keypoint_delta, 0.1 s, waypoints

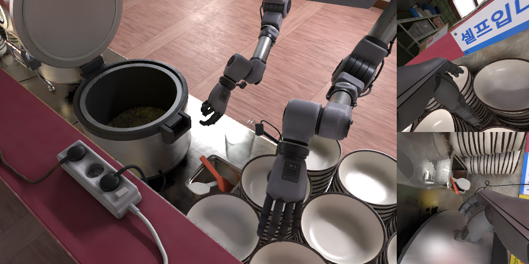R -16 921 910, -72 69 8, 2 13 -99, 42, tips 15 18 124, 23 75 125, 5 76 125, -11 40 66, -27 38 59. L 128 700 385, -15 97 -21, 26 24 94, 96, tips 15 12 123, 26 -105 124, 5 -106 125, -16 -106 122, -40 -102 103. Camera 1123, -3 74 67, 100 4 0

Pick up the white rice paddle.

R500508482512517468518511512t501522495i499490498m500491498r500501498l500500498 L500500500500500500500500500
